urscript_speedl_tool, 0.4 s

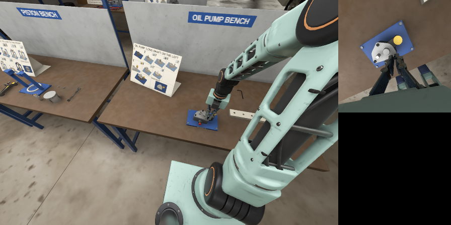R 242 570 378, 0 100 -1, 89 -1 -45, 8. Base. Camera 670, 0 82 58, 100 0 0

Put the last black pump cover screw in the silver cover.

speedl(in_tool([0.005, 0.005, 0.036, 0.01, 0.02, -0.09]), a=5)
rq_move(255)
set_base([0.000, 0.000, 0.000])
